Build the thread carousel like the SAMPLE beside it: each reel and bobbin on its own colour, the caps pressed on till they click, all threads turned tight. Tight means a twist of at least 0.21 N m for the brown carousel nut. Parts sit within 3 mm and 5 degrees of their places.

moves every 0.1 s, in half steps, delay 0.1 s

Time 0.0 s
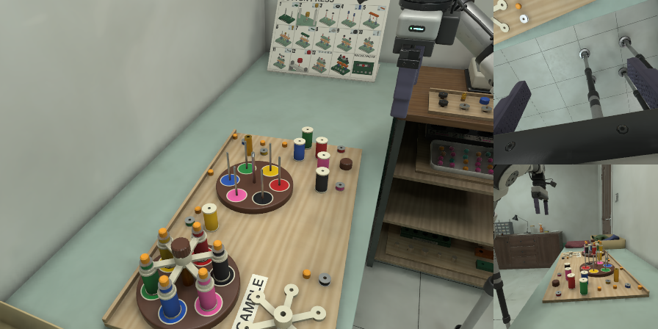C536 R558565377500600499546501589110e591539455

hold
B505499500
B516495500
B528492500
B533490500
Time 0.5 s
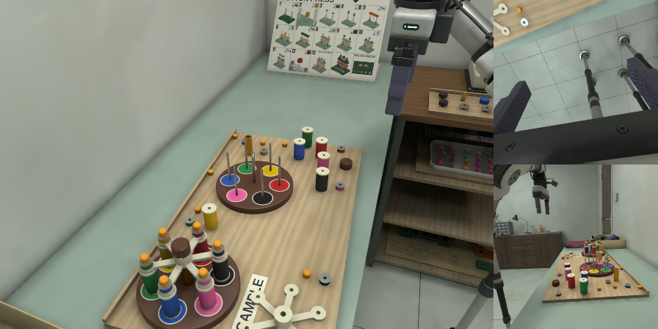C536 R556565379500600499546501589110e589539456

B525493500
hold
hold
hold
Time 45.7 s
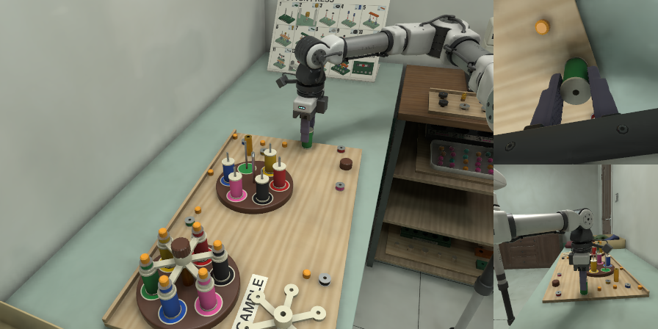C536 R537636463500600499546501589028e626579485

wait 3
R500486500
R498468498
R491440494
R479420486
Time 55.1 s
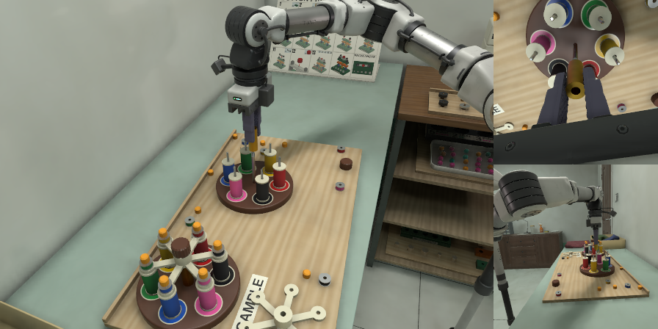C536 R501608421500600499546501589018e576560470

R500502500
R500506500
R498516500
R498522502
R500524502
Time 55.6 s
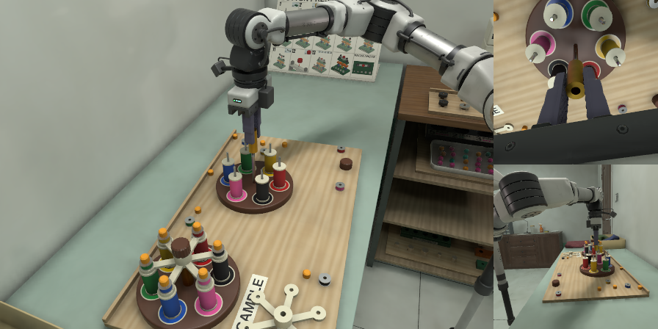C536 R501609421500600499546501589018e576561470

R500522500
R500528500
R500544500
R500570500
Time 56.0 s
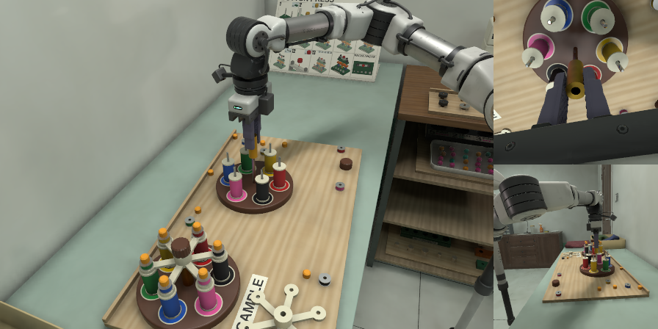C536 R501612421499600500546501589018e576563470

R498596500
R498576502
R500546502
R500532502500500502500
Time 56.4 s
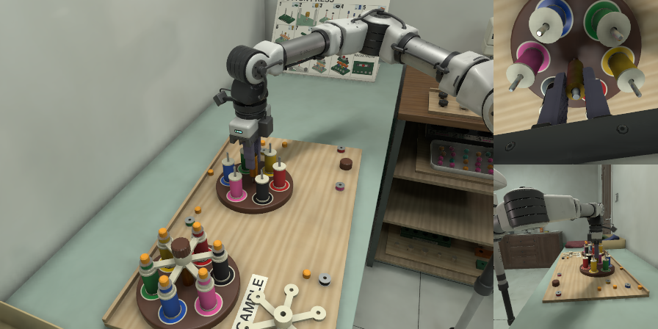C536 R500627421500600499546500589018e576569471

R500520502500500500514
R500506502
hold
hold
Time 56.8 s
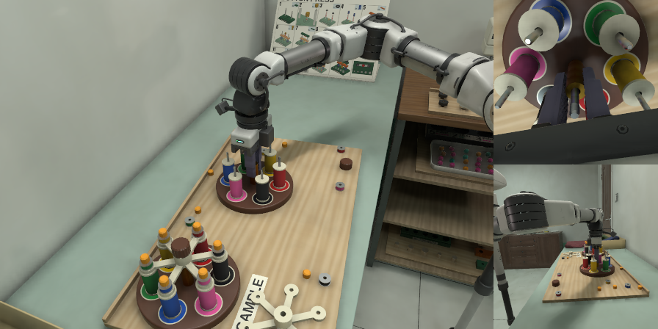C536 R501632421500600499546501589018e576572472

hold
hold
hold
hold
R500482498
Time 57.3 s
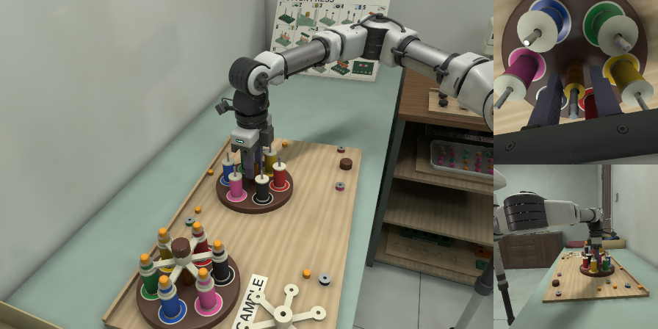C536 R501632421500600499546501589032e576572472

R500462498
R500432498
R500416492500500500513
R504432469
